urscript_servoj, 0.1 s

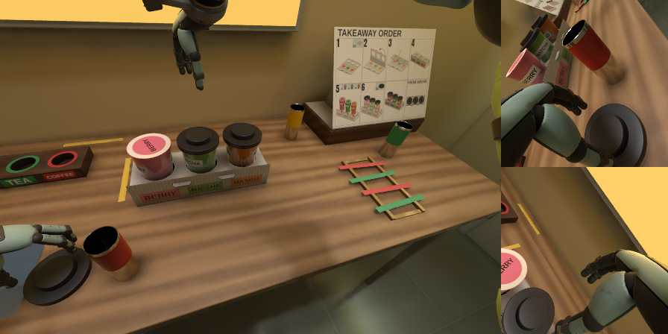R joints 143 48 -106 80 127 -71 64, 607 -44 282, 0 -1 -100, 97 25 0, 64, tips 12 1 104, 18 77 105, 3 77 105. L joints 30 67 -1 128 117 -95 17, 426 242 55, 0 0 -100, -50 87 0, 67, tips 13 1 105, 17 -79 105, 4 -79 105. Torso joints 164. Base. Head -17 31. Camera 201 -26 431, 68 -25 -69, -29 -96 7
servoj([2.4967, 0.8432, -1.8541, 1.3890, 2.2245, -1.2386, 1.1121]) # right
rq_move(52) # right
set_thumb([0.012, 0.001, 0.104]) # right
set_index([0.018, 0.077, 0.105]) # right
set_middle([0.003, 0.077, 0.105]) # right
servoj([0.5229, 1.1739, -0.0120, 2.2299, 2.0459, -1.6503, 0.2962]) # left
rq_move(42) # left
set_thumb([0.013, 0.001, 0.105]) # left
set_index([0.017, -0.079, 0.105]) # left
set_middle([0.004, -0.079, 0.105]) # left
set_torso([0.164])
set_base([0.000, 0.000, 0.0000])
set_head([-0.3006, 0.5395])

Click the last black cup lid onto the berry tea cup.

set_thumb([0.012, 0.001, 0.105]) # right
servoj([0.4852, 1.1379, -0.0264, 2.2326, 1.9871, -1.6343, 0.2670]) # left
rq_move(53) # left
set_thumb([0.013, -0.001, 0.105]) # left
set_index([0.018, -0.077, 0.105]) # left
set_middle([0.004, -0.077, 0.105]) # left
set_base([0.000, 0.000, -0.0002])
